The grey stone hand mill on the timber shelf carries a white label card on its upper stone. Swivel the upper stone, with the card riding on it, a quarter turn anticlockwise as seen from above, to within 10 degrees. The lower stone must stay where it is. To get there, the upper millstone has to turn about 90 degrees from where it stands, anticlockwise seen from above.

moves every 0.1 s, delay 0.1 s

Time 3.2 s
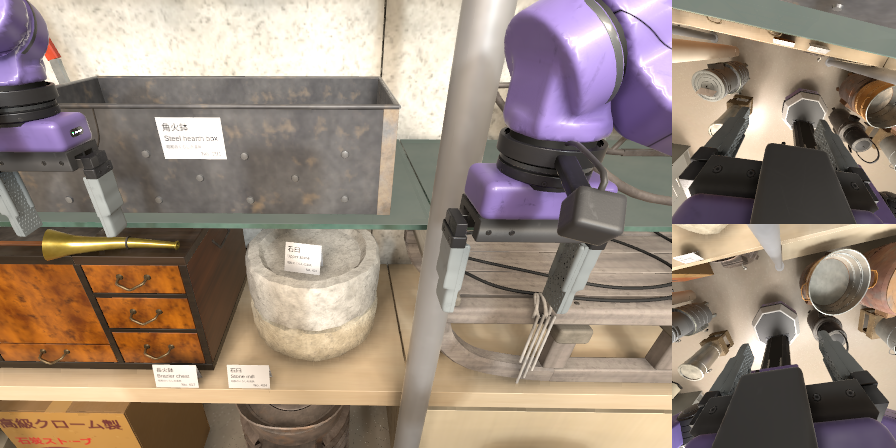C531 R539560313500600500600500498094e603535268 L421556340500600500600500498094e396533266

hold
L500500488
L500500469
L500500465
L499499476
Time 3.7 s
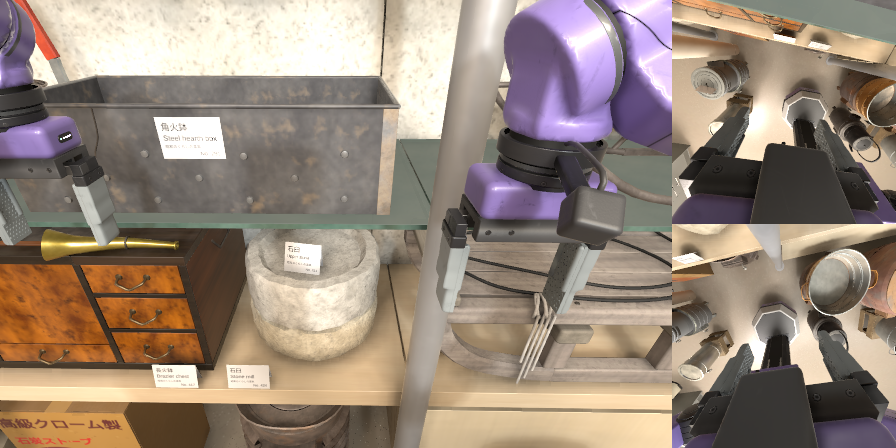C531 R539560313500600500600500498094e602535267 L421556333500600500600500498094e393532262

hold
hold
L501501502
hold
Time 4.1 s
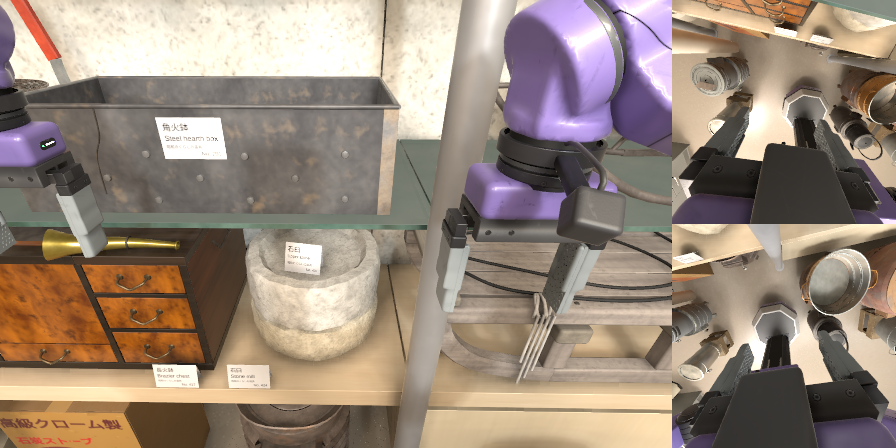C530 R539560313500600500600500498094e602535268 L421556330500600500600500498094e391533258

R500501498 L500502499
R500507499e500507500 L500507499e499509501
R500515500e500515500 L500515500e499517501
R500523501e500523500 L500523500e499524501
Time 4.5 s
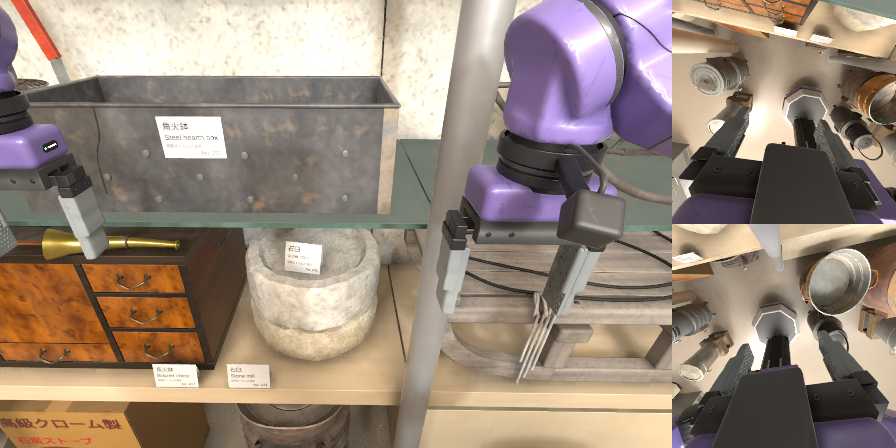C530 R539561313500600500600500498094e603535268 L421556330500600500600500498094e390532259

R500529501e501527501 L500529501e498527500
R500531500e502528501 L500531500e497528500
R500528499e501526501 L500528500e498526500
R500524499e500524500 L500524499e499524500
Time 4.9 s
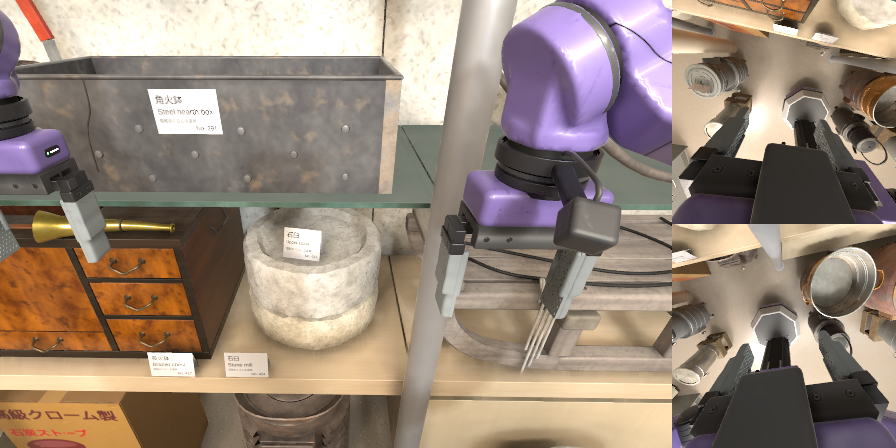C531 R539562313500600500600500498094e603535268 L421558330500600500600500498094e390533258

R500523500e500523500 L500522500e500523500
R500522500e500523500 L500522500e500523500
R500522500e499523500 L500521500e501522500
R500523500e500524500 L500523500e501523500
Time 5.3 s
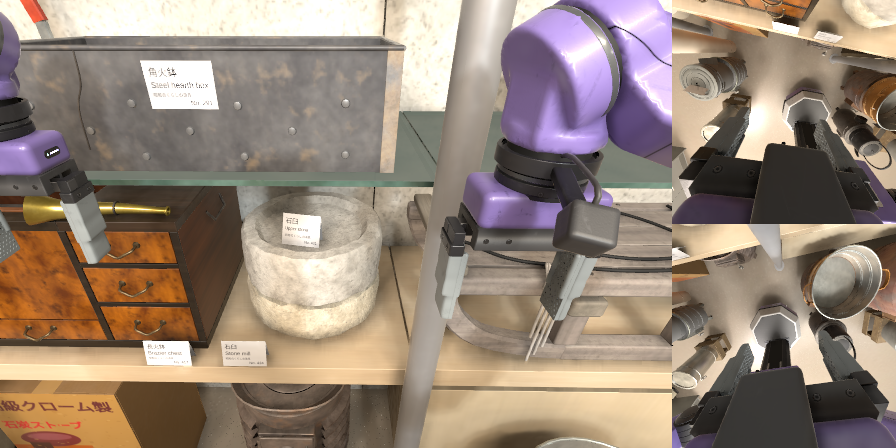C530 R539562313500600500600500498094e603535268 L421558330500600500600500498094e389533259

R500524500e500524500 L500523500e500524500
R500522500e499523500 L500523500e500523500
R500517500e498520499 L500518500e503521500
R500510500e497514498 L500510500e503514500
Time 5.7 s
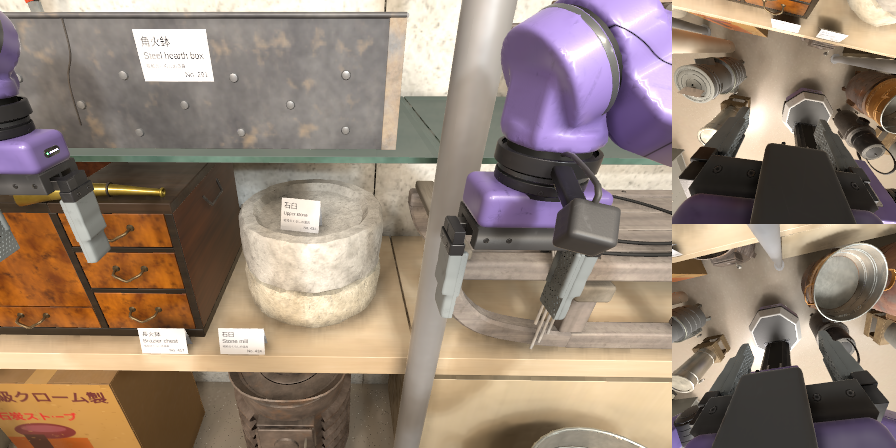C531 R539562313500600500600500498094e603535268 L421558330500600500600500498094e389533259

hold
hold
hold
hold
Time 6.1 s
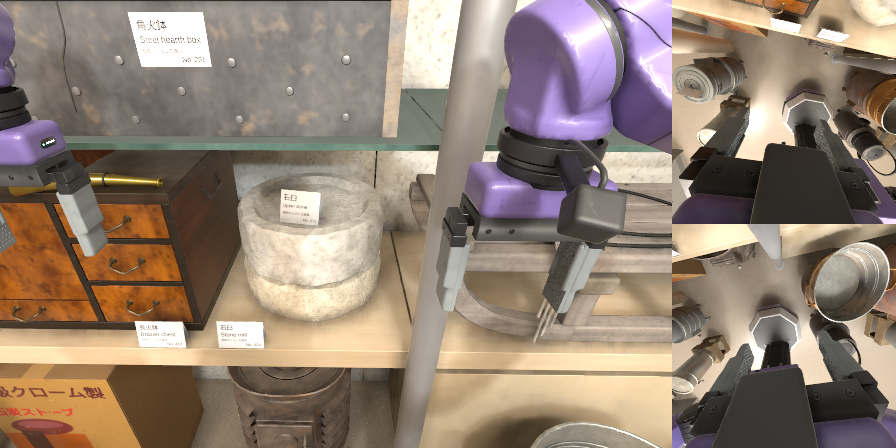C530 R539560313500600500600500498094e602535268 L421556330500600500600500498094e390533259

L500501500
L501502500
L505507503500501500500
L511516508501503499500
L518527515503505498500
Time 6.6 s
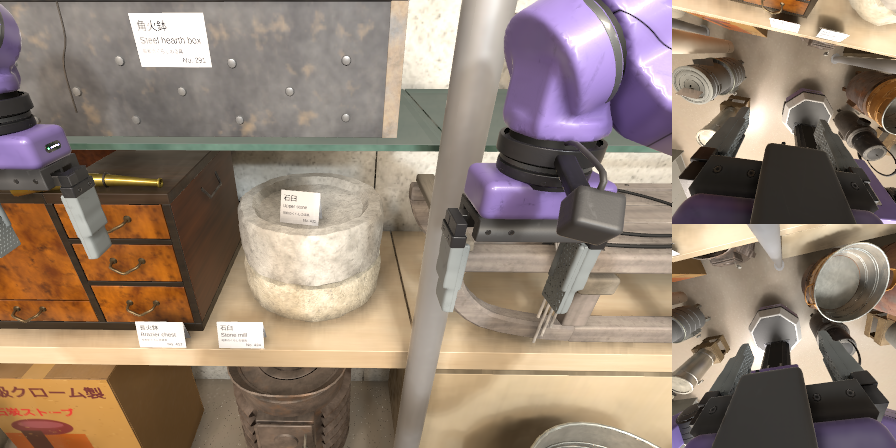C530 R539560313500600500600500498094e602535268 L422557331500600500600500497094e390533259

L525536520505507497500e491521518
L531542524508509496500e489527521
L537546527512511494500e487532522
L541545529516513492500e486536520
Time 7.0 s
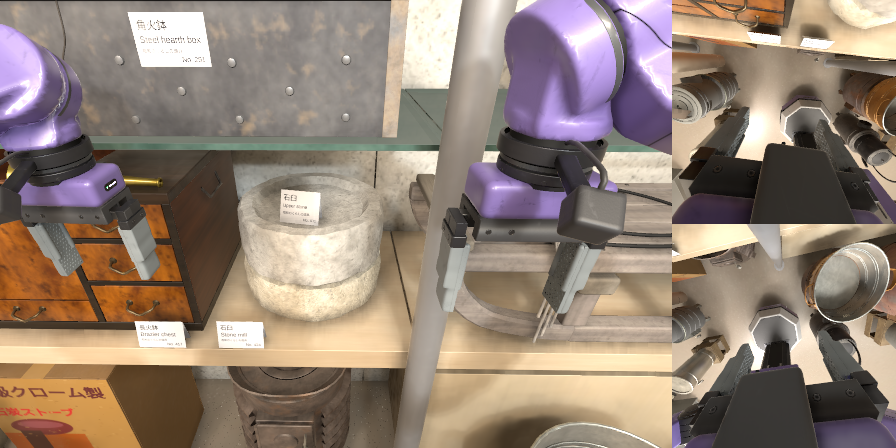C531 R539560313500600500600500498094e602535268 L430568337503600505599498490094e388540265

L543541530521514490500e484540516
L543533530525515489500e484543513
L542522528529516488500e484543508
L539511525531515488500e484542503
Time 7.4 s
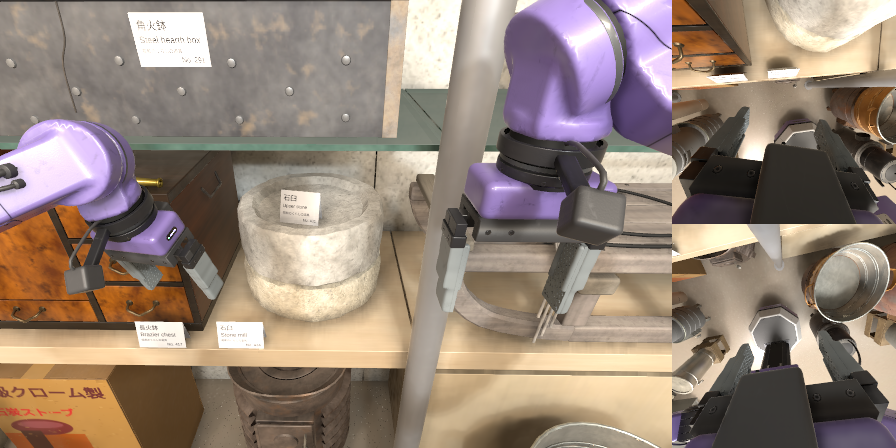C531 R539560313500600500600500498094e602535268 L445584347516595526595492472094e383553272

L534500520532515488500e485539498
L529491515531513490500e486534494
L523485510529512492500e489529493
L518483506525510493500e491525493
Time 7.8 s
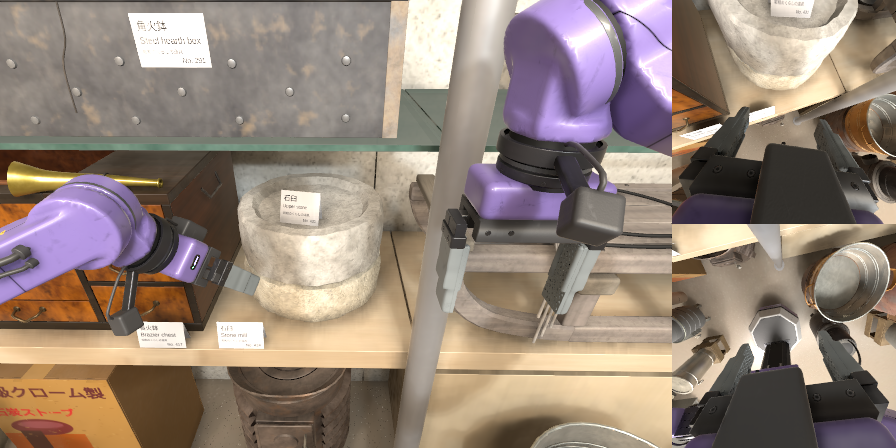C531 R539560313500600500600500498094e603536268 L458586356536576555587494451094e378567272

L513485503520508495500e493517493
L508489501514505497500e495510494
Le497504496
hold
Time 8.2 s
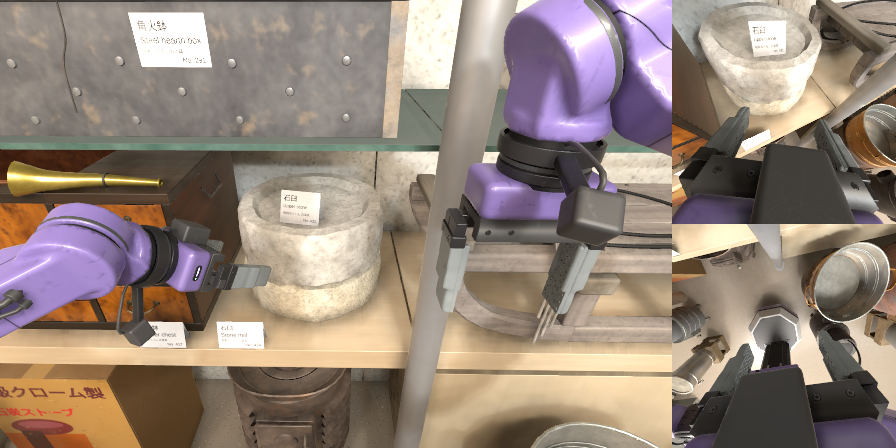C530 R539560313500600500600500498094e603535268 L464580357547555569581503441094e375574270

hold
L503500501500501499463
L514499508501507497500
L529499516501513495500
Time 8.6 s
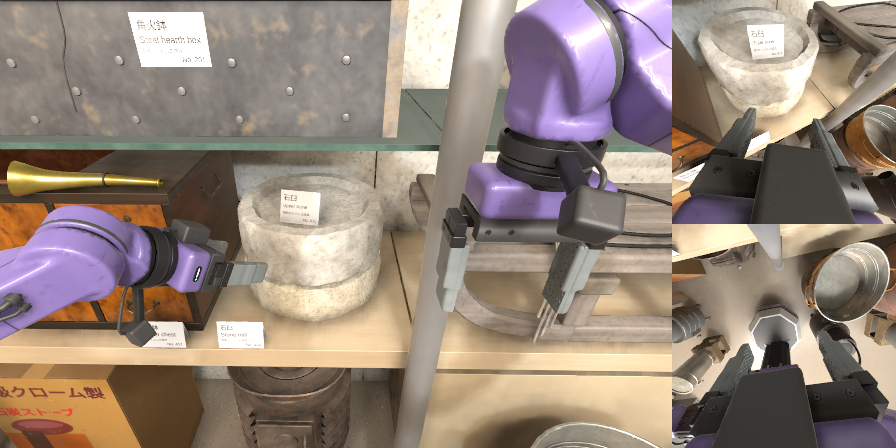C531 R539560313500600500600500498094e602535268 L464580357548554569581503441077e375574270

L542498524501517494500e521505532
L548498529501518493500e529507539
L551498534501518493500e535512542
L550499536502518493500
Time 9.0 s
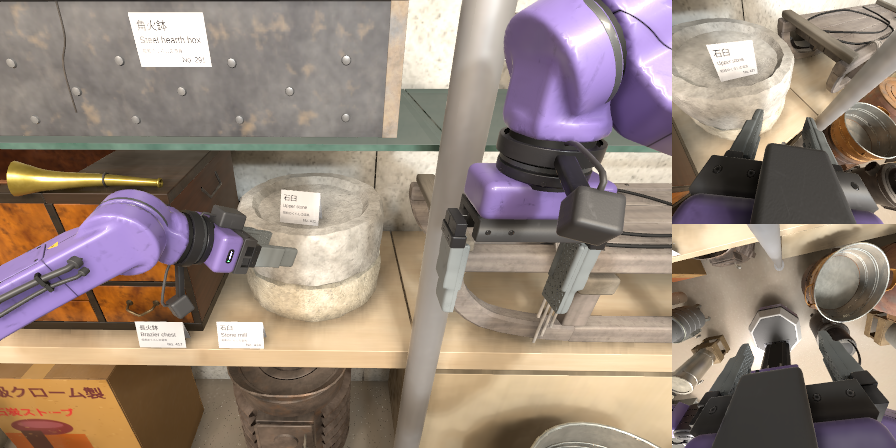C531 R539560313500600500600500498094e602535268 L480579366566549557566498425057e382576280

L545500537502518493500
L538500537502518493500
L527500534501517493500
L518501530501517493500
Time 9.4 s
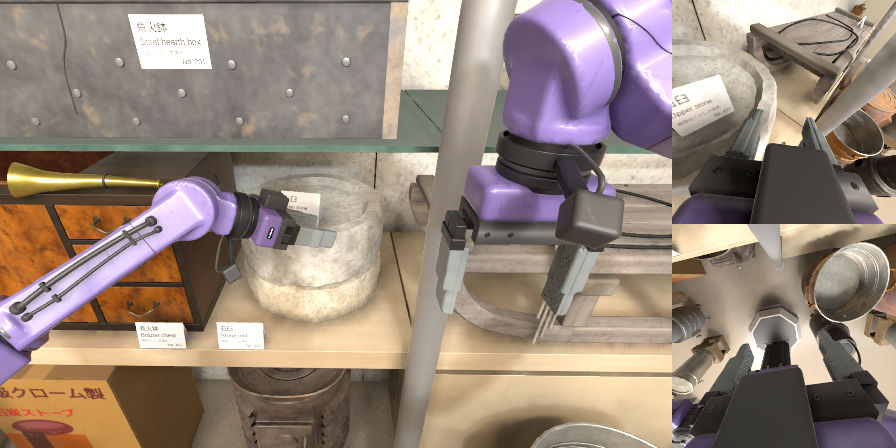C531 R539561313500600500600500498094e603536268 L496580380581542540547495412057e398581295

L508502524501513494500
L503503519501509496500e531509513
L500507511497507502500
L500512505492507507500
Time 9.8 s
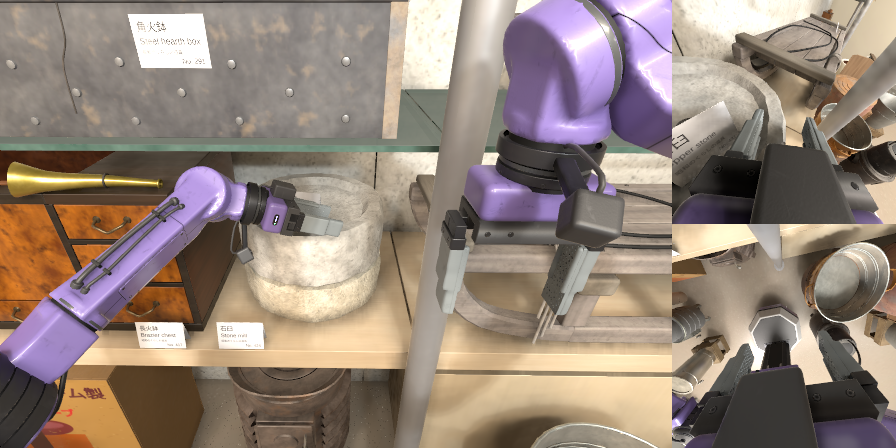C531 R539561313500600500600500498094e603535268 L499580388589537527531493405057e412585302

L501513500492506508500
L501511499494504506500
L500507499497502504500
L500503500
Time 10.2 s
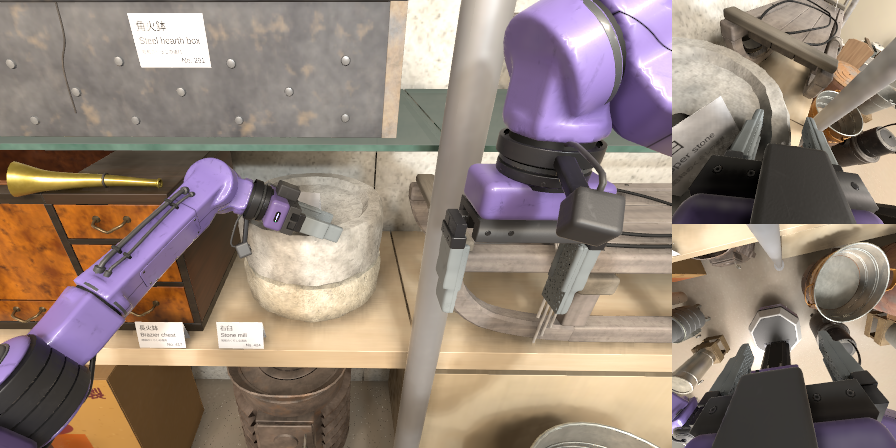C531 R539560313500600500600500498094e602536268 L499585389587546517525487404057e420582304

hold
hold
L500500500500500500460
L500500500500500500460
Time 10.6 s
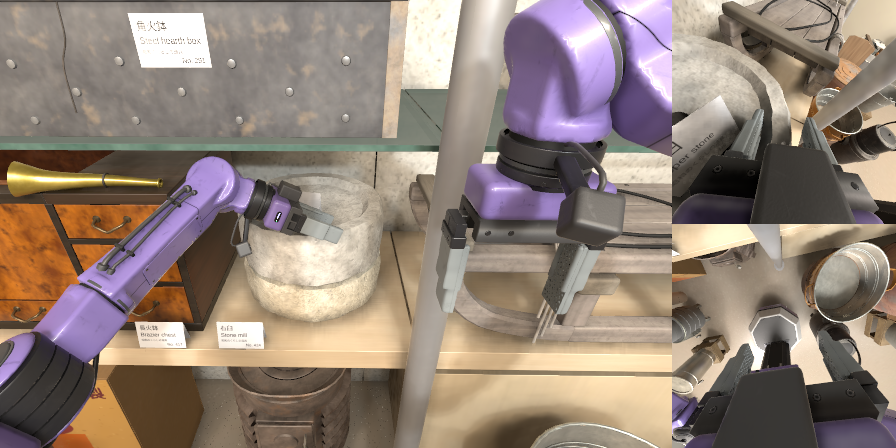C531 R539560313500600500600500498094e602536268 L499585389587547516525486404057e422581305

L500500499500500500460
L503499495500501500490
L503499495500501500490
L503502496500501500490
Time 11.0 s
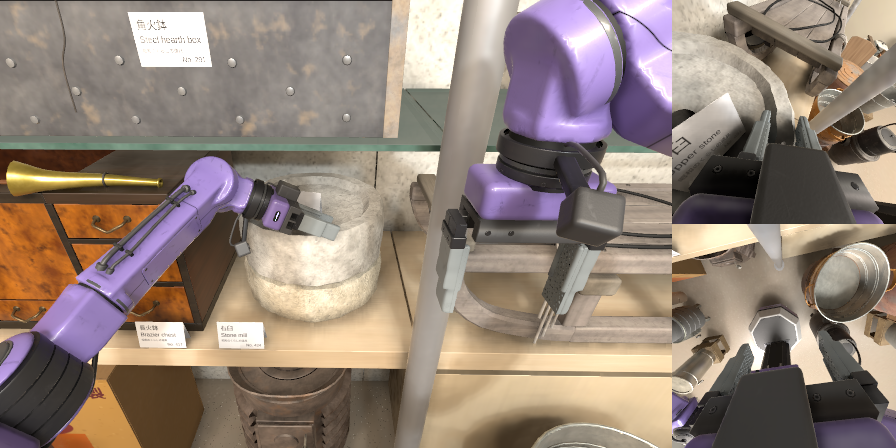C531 R539560313500600500600500498094e603535267 L498586390586548517526486405038e422581304

L504504496
L504505496
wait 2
L504508496
L505510496500501500500
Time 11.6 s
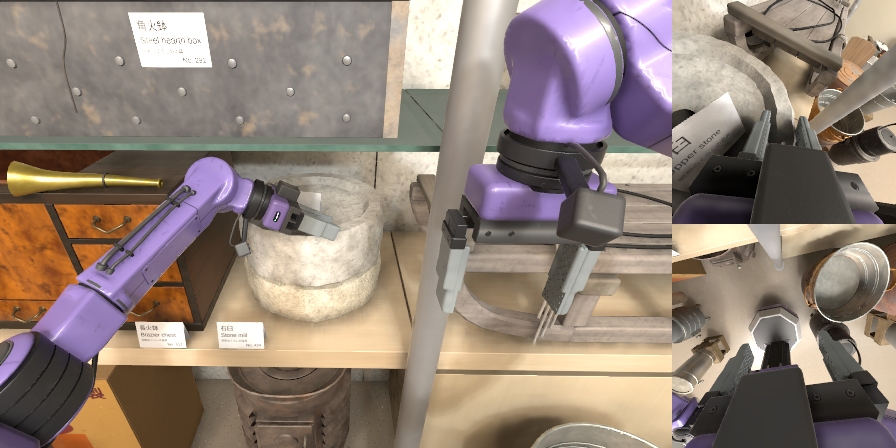C531 R539561313500600500600500498094e603536268 L498586390586548517527486405038e422581305

L507511497500499500500
L510512498500496500500
L514512499499493500500
L517512501498490500500
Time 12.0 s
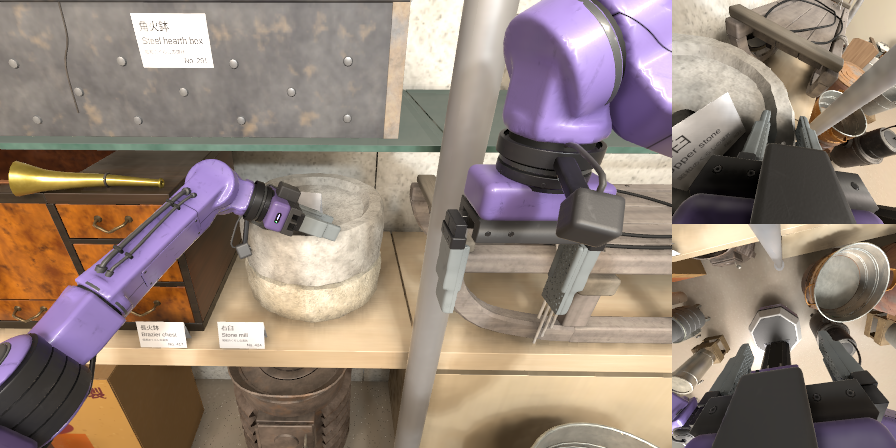C530 R539560313500600500600500498094e603536268 L499586390586547520528488405039e422582305

L521512503498489500500
L524512505498489500500
L526513507498487500490
L528512509499486500490
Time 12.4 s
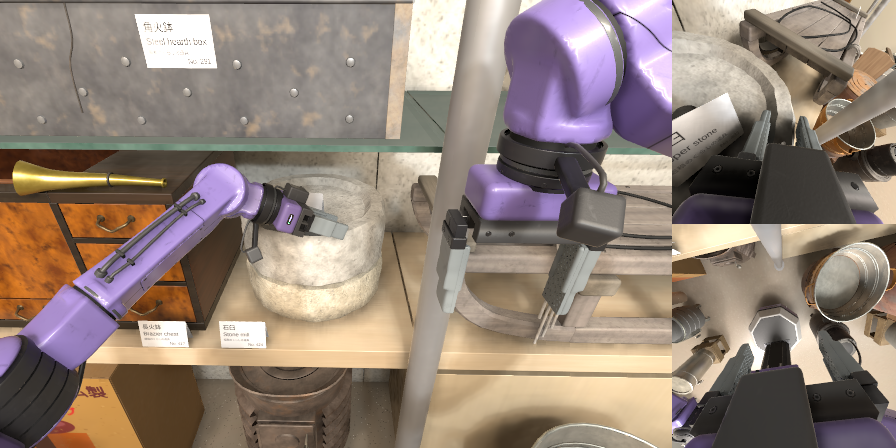C530 R539560314500600500600500498094e604536269 L502586392583547529539487409038e419581305

L529513512499486499490e506499502
L530513513499486499500e510500503
L529513514499486499500e513498504
L527513515499487499500e513492503
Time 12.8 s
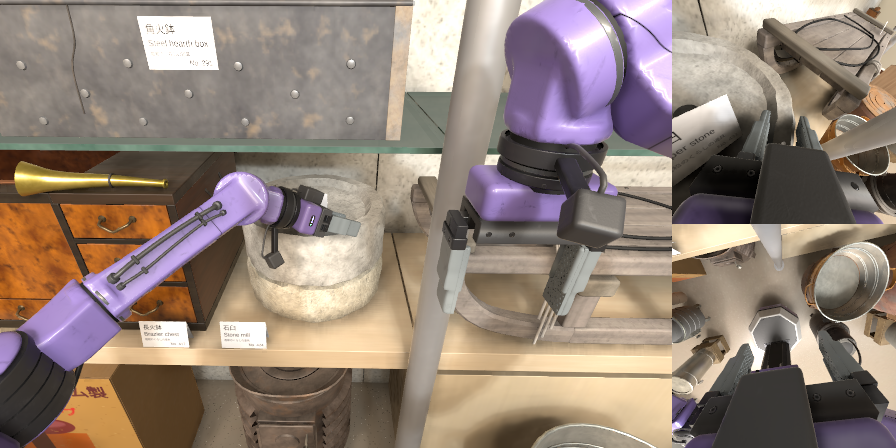C530 R539560314500600500600500498094e604535269 L507585396576547545556487418039e419579305

L525513515498487500500e516490503
L524513516498487500500
L522513517499486500500
L522513518499486500500
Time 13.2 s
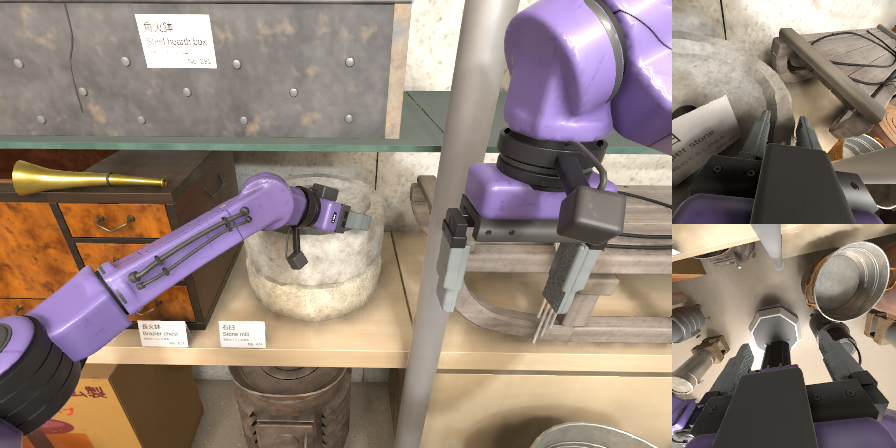C530 R539560314500600500600500498094e604536269 L512585400567547557570487429039e422575306

L521513519499486500500
L520513520499487500500
L519513520499487500500
L518513521499486500500
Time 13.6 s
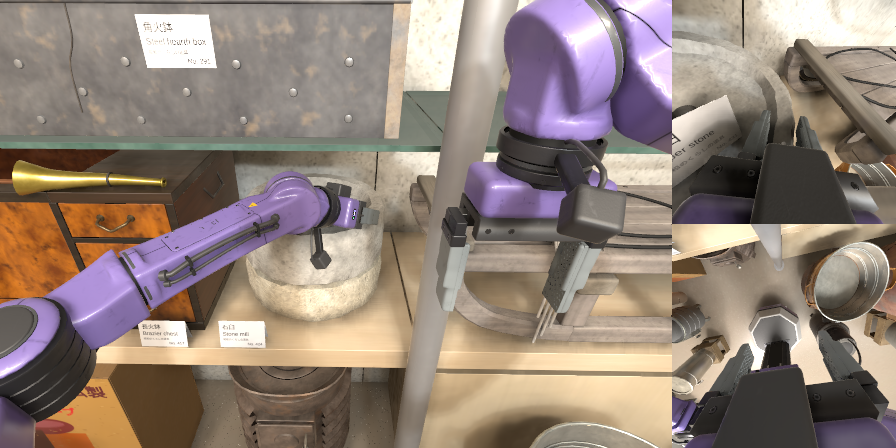C530 R539559314500600501600500498094e603535270 L515585405557546568581486442039e428569306

L517513522499486501500
L516513523499486501500
L515513523499486501500
L513513523499486501500
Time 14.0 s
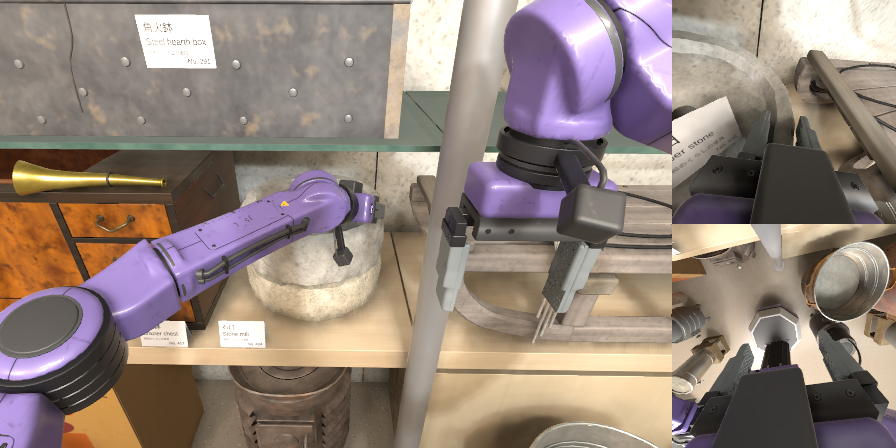C530 R539559314500600501600500498094e603535270 L518585410544547577589486457039e438566306

L512513522500488501500
L510513519500490501500
L509513516500492501500
L508512512
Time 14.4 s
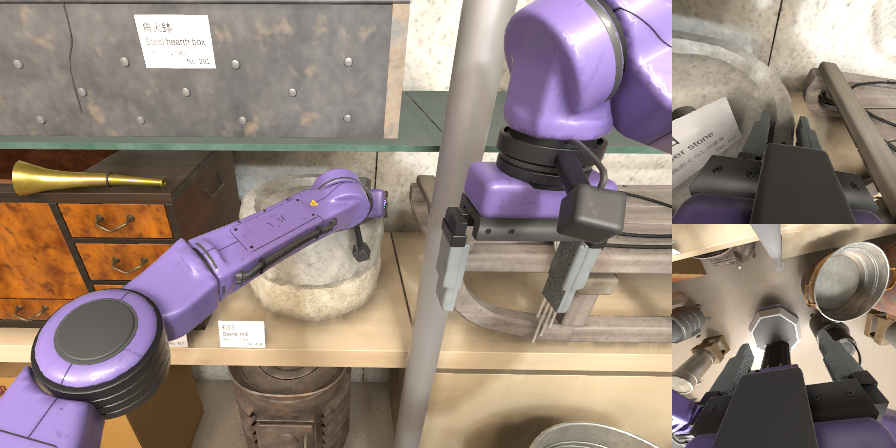C530 R539559314500600501600500498094e603535270 L520585415533547582595486470039e449566305

L506510508499500501500
L504508504499503501500e496505501
L502506500500506501500e485504503
L501503496501508501518
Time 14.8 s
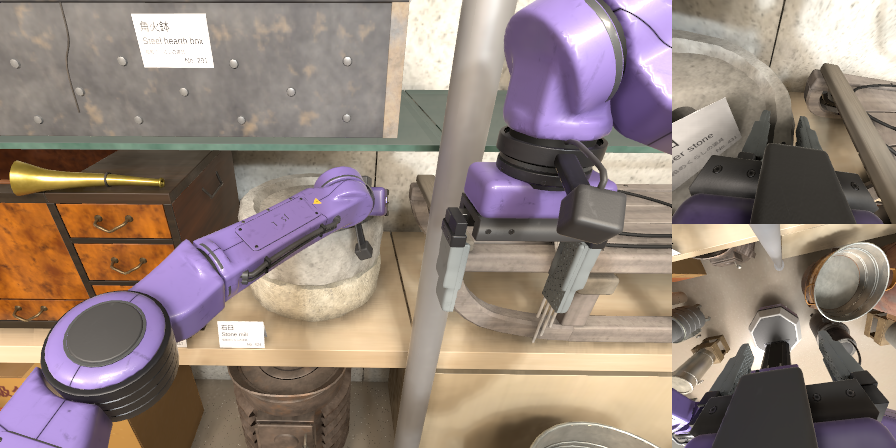C530 R539560314500600500600500498094e603536269 L519585415532547582595485471039e451566304

L500500493503507506500
L498496493505503510500
L498495495505500509500
hold
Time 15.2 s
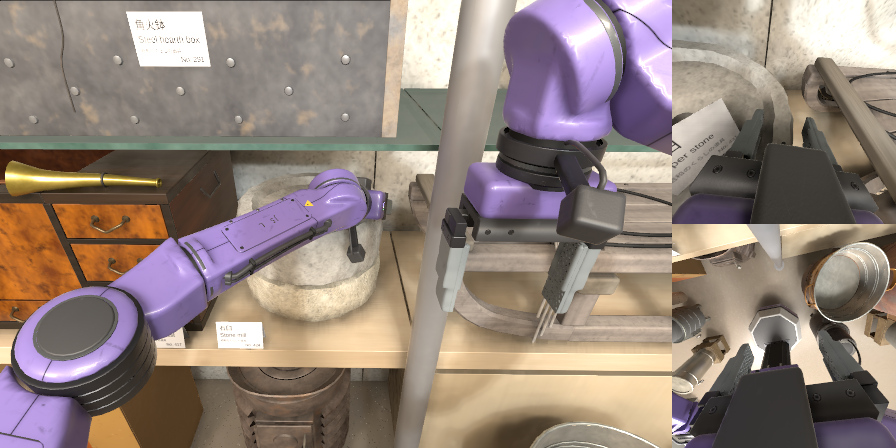C531 R538560313500600500600500498094e602535268 L519585412534546582593494464057e445565304

hold
hold
L500500500
L501500499500502500500
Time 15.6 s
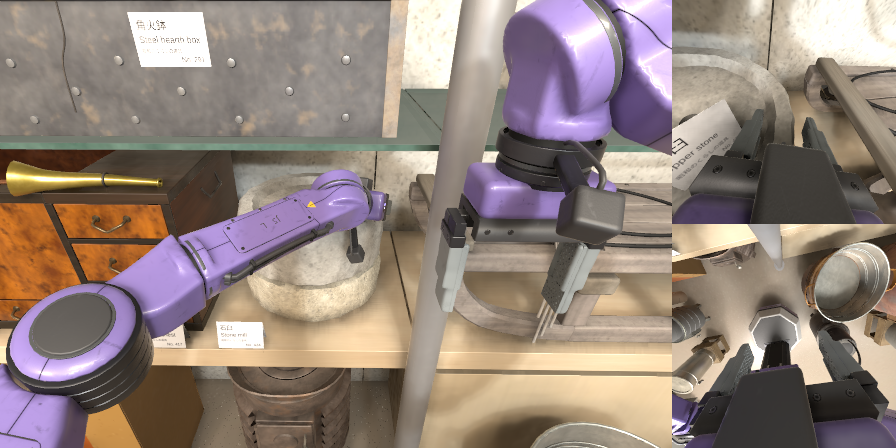C531 R538560313500600500600500498094e602535268 L519585411533546583594497465057e445564304

L499500492499508499500
L495501486499514499500
L491500481499518498500
L490500480499519498500
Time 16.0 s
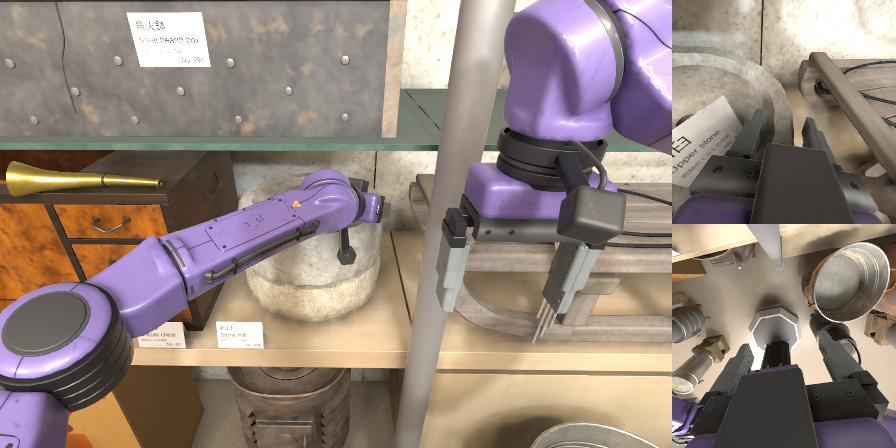C531 R539560313500600500600500498094e602535268 L518585408542546578589496455057e439564304

L490499480499520498500
L490500481499520498500
L488500483499520498500
L486500483498520498500
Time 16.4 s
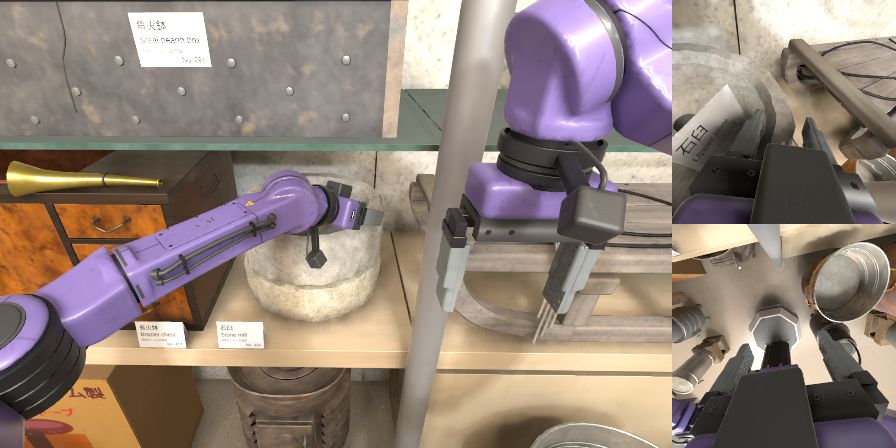C531 R539560313500600500600500498094e602535268 L514584401561546565575493435057e425568304

L485499484498520499500e484526500
L484499485498521499500
L484500486498521499500
L483500487498521499500
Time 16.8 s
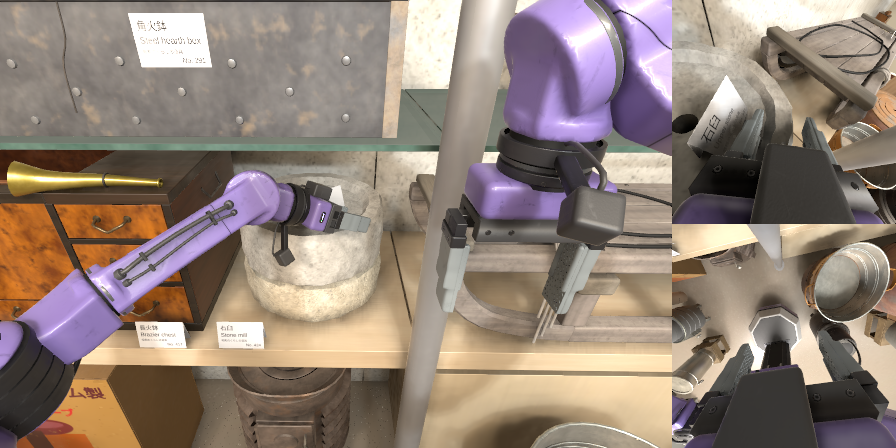C530 R539560313500600500600500498094e602535268 L508584396576546546556490418057e419576304

L483500488498520499500
L482500489498520499500
L482500490498519500500
L483502491498518501500
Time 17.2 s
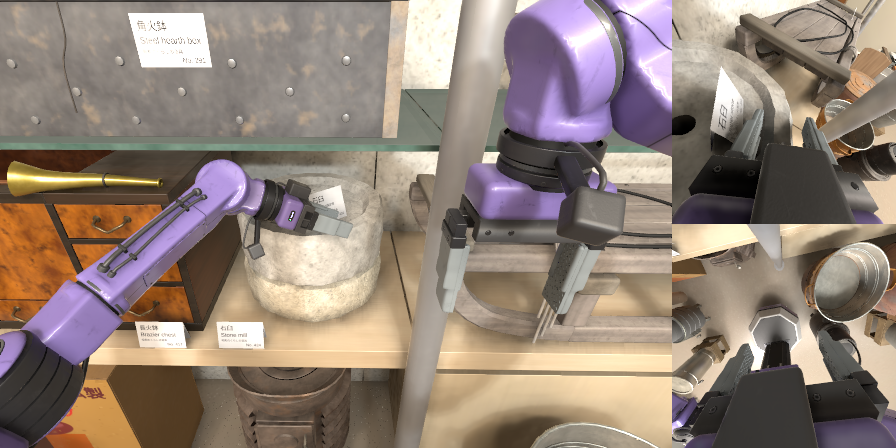C530 R539560313500600500600500498094e603535268 L502584391585546525534488407057e419580304

L489503493498513501500
L494505496499507500500
L498504499
L499503500
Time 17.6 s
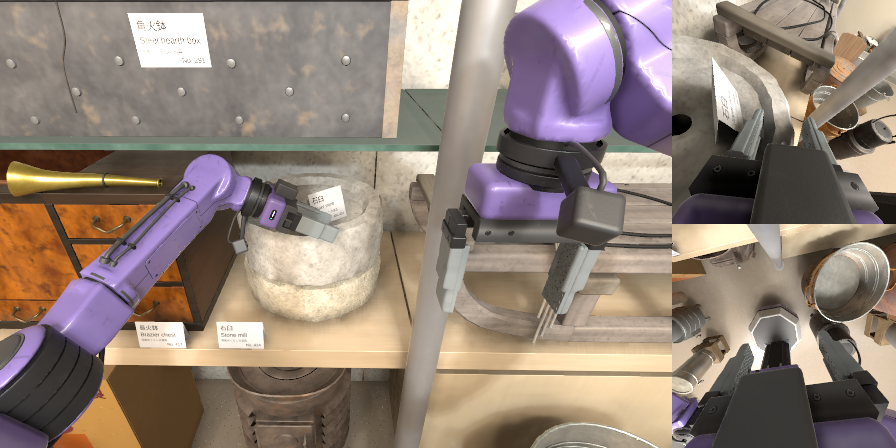C531 R539560313500600500600500498094e602535268 L498585389588547511519486403057e425579305

hold
L501501500500500500460
L500501500500500500460
L500501499500500500460
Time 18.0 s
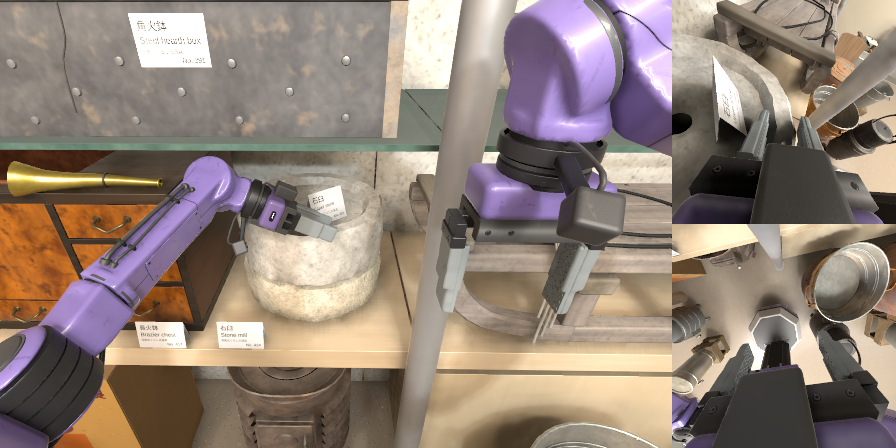C531 R539560313500600500600500498094e602535268 L498586389588546511519486403040e425579305

L501501498500500501490
L501501498500500501490
L502505497500500501490
L503509495500499500500
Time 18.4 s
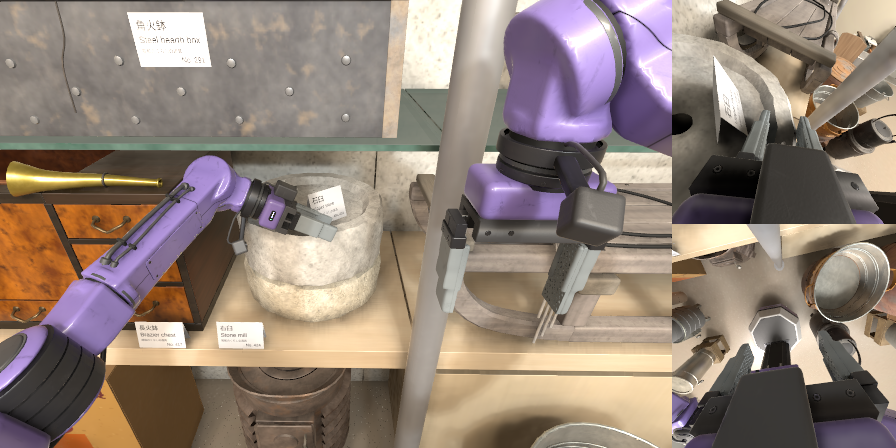C531 R539560313500600500600500498094e602535268 L498586389588547511519486403040e425579305

L505510496500497501500
L508511497499495501500
L511511499498492501500
L514511500498491501500
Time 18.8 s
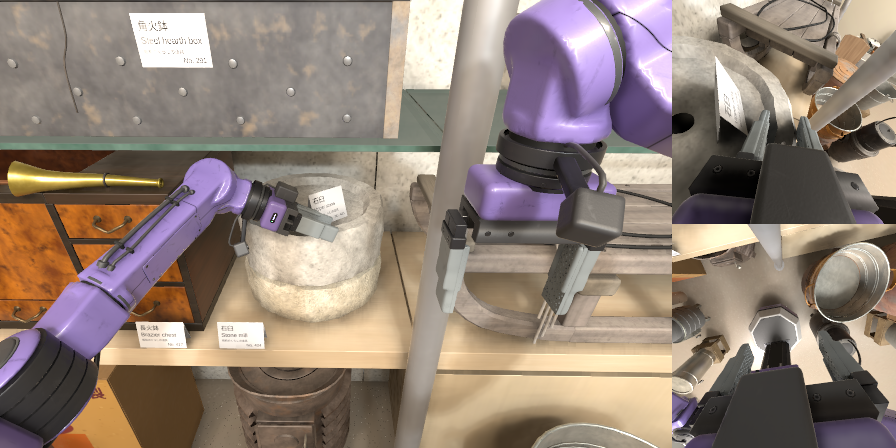C530 R539560313500600500600500498094e603536268 L498586390588546514522488403041e423580305

L517511501498490501500
Re500500499 L521511502498489501500e494507499
L526511504498489500500
L530511506498488500500
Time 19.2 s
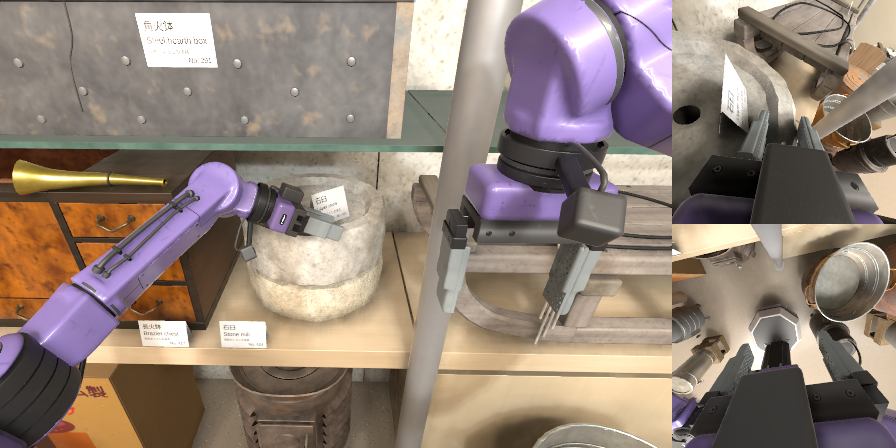C530 R539560313500600500600500498094e604536268 L500586391585546524533488406043e420581305

L532510507498488500500
L531511508499487500500
L530510509499486500500
L529510510499486499500
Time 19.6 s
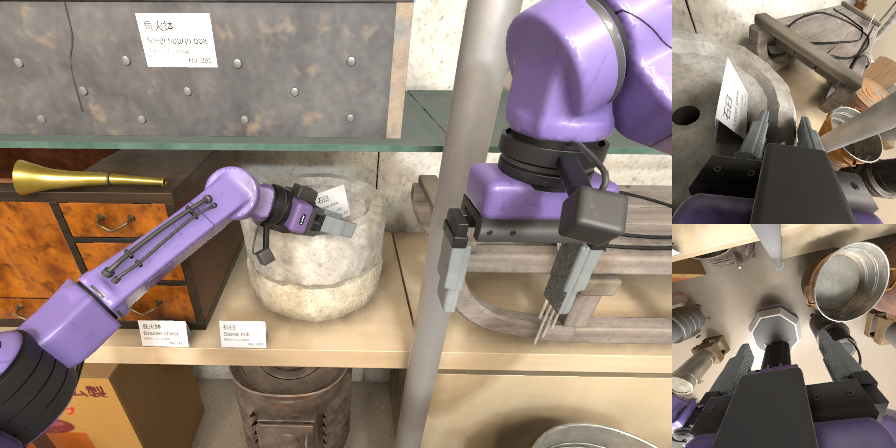C530 R539560313500600500600500498094e604536268 L505586394581547536547487413043e420580305

L528510511499486499500
L527510512500486499500
L525510513500486500500
L524510514499486500500
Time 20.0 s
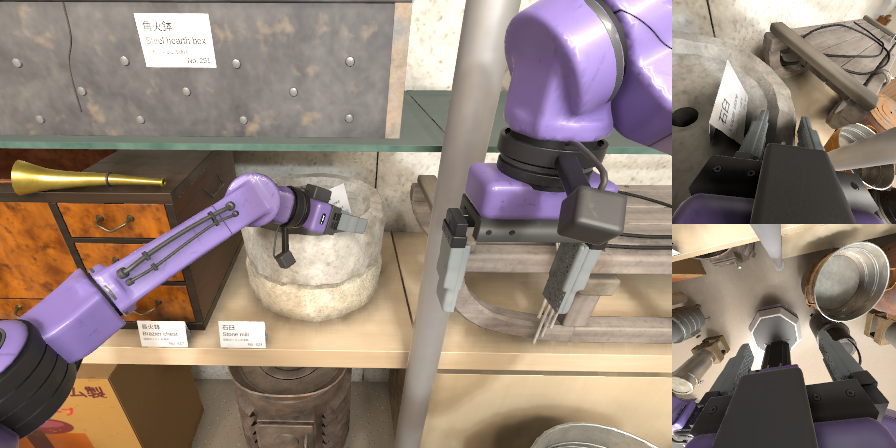C530 R539560314500600500600500498094e604535269 L510586398573547550562487422044e421576305

L523510515499486500500
L523511516499485499500e522490503
R504502503 L522511517500486499490
L521512518499486499490
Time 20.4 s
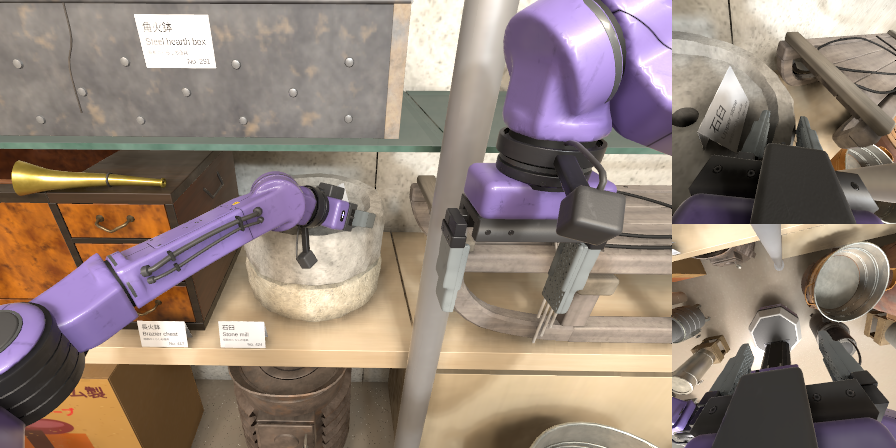C530 R539560314500600500600500498094e603535269 L514585402563547562574487434038e425571306

L519513518499486499490
L518512519500487499490
L517511518500489499490
L516511518500491500500
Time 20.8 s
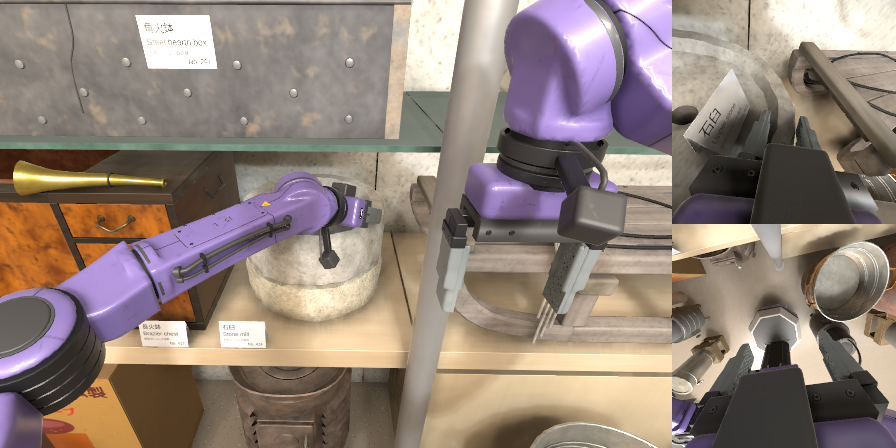C530 R539560314500600501600500498094e604536270 L516586406554547570583486446039e432566306

L514511515500493500500
L511511511
L508509506500500500500
L506507503499503500500
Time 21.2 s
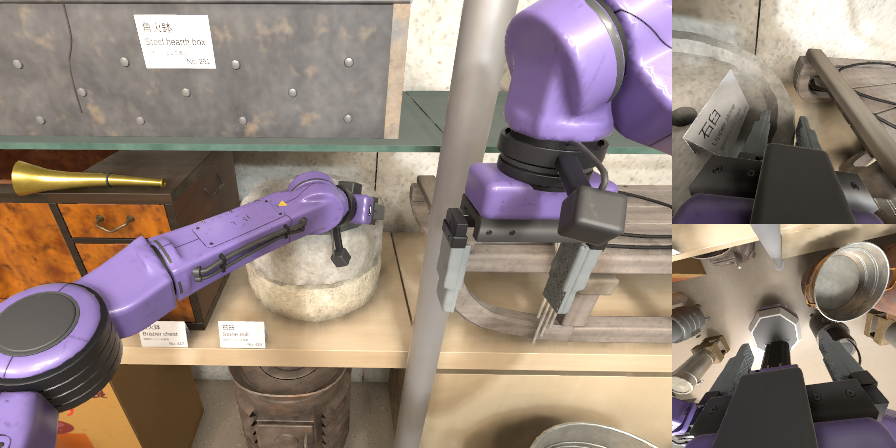C530 R539560314500600500600500498094e603536269 L518586409547546575587486453038e437565306

L504504500499507500500
L502501496501509501518
L500498494505505506500
L498496492508500509500
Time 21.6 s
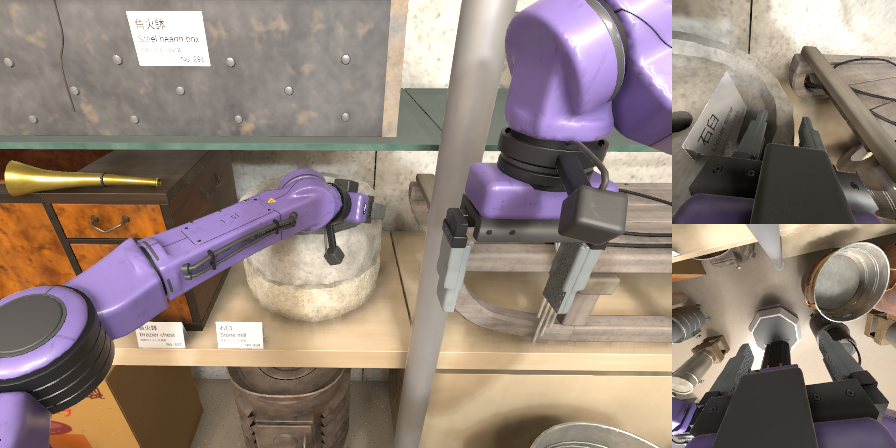C531 R539560313500600500600500498094e603535267 L517585407553547571584486447056e434565304

L497495495507498508500
hold
hold
hold
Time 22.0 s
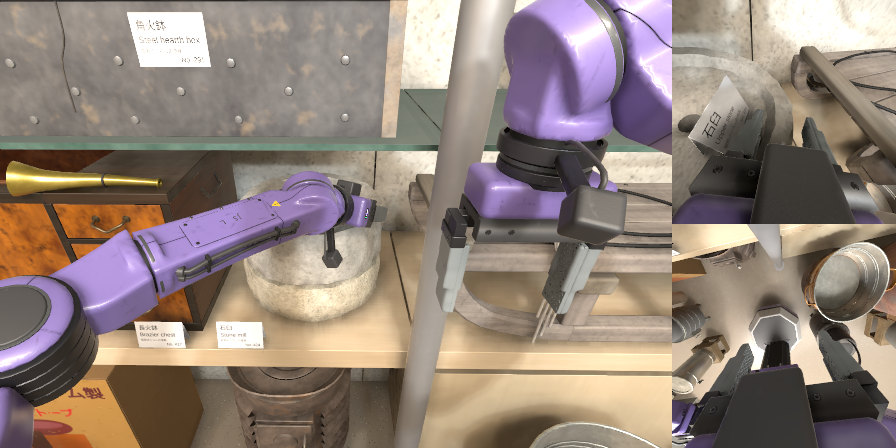C530 R538560313500600500600500498094e602535268 L516584405548545575585497448056e432561303

L500500500
L501500500
hold
hold
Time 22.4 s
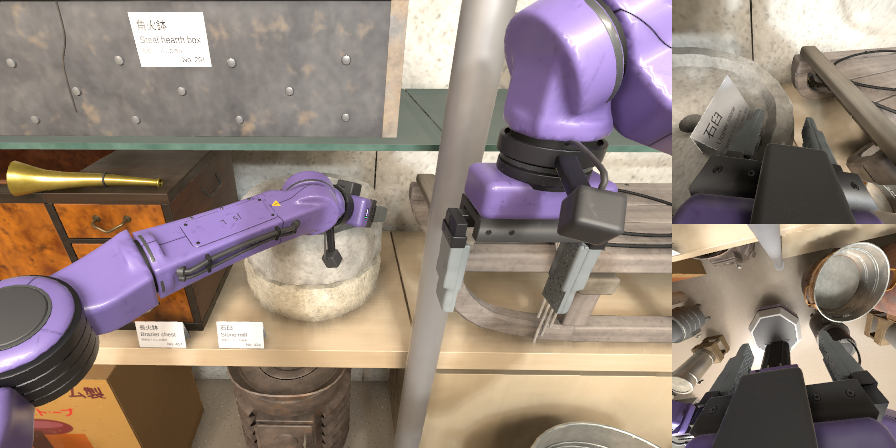C530 R539560313500600500600500498094e602535268 L516584406548546575585497448056e432561303

R500500500
Le499504501
hold
hold
hold
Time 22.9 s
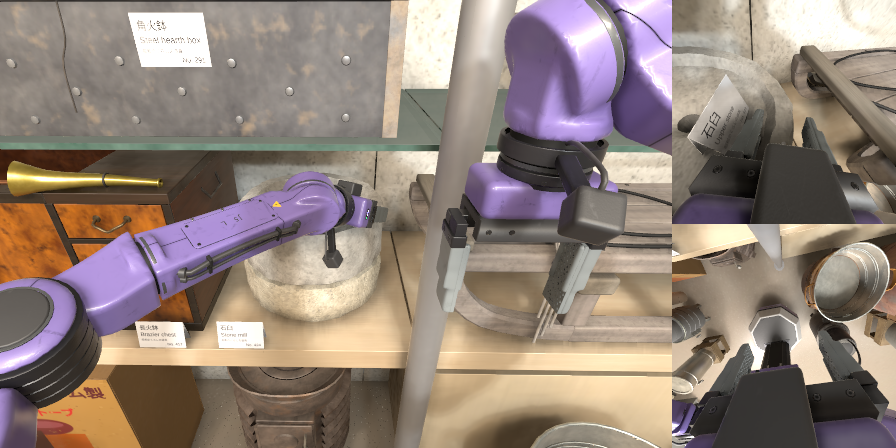C530 R539560313500600500600500498094e602535268 L517585405548546575585497448056e432562304

L496500493499507499500
L493500487498514498500
L488500484498518497500
L487499484498520497500
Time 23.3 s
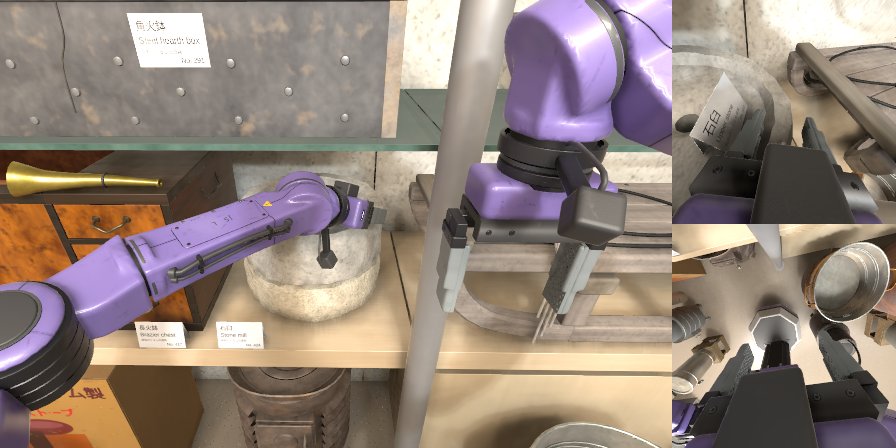C530 R539560313500600500600500498094e602535268 L515585403554546571581495441056e428564304

L486499484498520498500
L486499485497520498500
L485499486497520498500
L484499487497520498500
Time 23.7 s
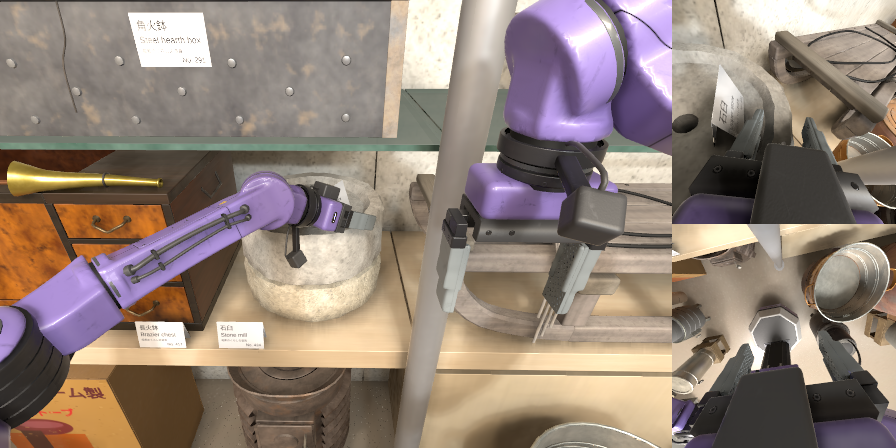C531 R539560313500600500600500498094e602535268 L511584398570546554564491424056e420572303

L485500487497520499500
L486502488497518500500
L490504492498513500500
L495505496499507500500
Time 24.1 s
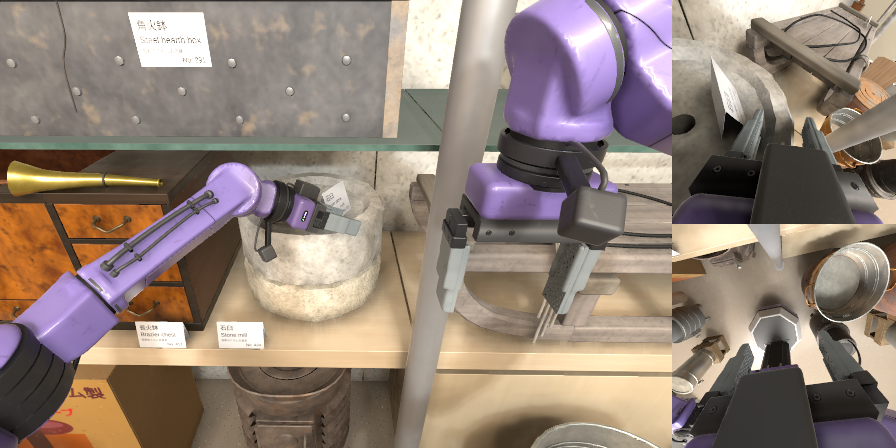C531 R539560313500600500600500498094e603535268 L505584393582547533543487411056e419577304

hold
L500502499
hold
L500501500499500500460
